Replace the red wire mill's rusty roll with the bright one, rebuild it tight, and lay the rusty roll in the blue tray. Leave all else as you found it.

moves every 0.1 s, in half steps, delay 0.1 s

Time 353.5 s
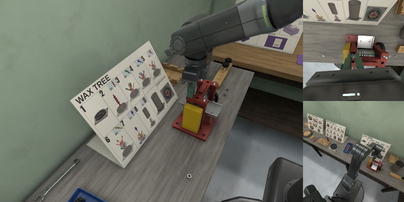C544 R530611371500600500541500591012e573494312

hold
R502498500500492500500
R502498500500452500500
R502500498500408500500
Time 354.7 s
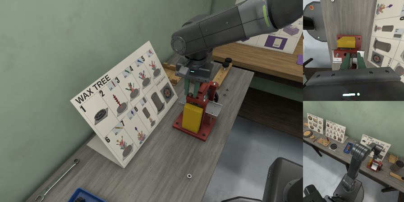C544 R530611371500600500403500523020e573494312

R502498498500382500500
R502498498500382500500
R500500498500382500500
R500500498500384500500
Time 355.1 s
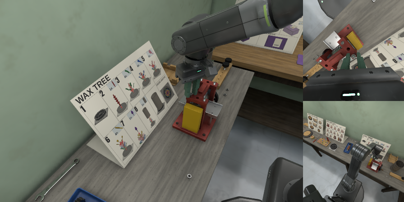C544 R530611371500600500420500440020e573494312

R502498500500384500500
R502498500500382500500
R502498498500382500500
R502500498500382500500
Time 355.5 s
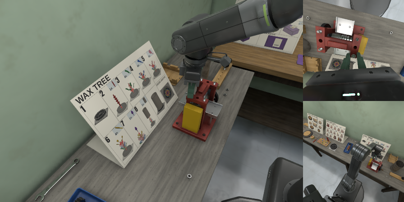C544 R530611371500600500495500400020e573494312

R502500498500382500500
R500498498502382500500
R500498498502382500500
R502498498500382500500
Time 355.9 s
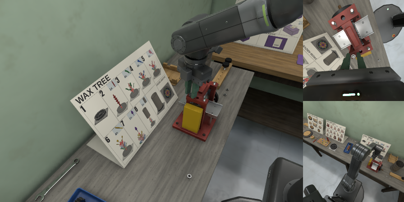C544 R530611371500600500573500432020e573494312

R502500500500384500500
R502500500500392500500
R502498498500430500500
hold
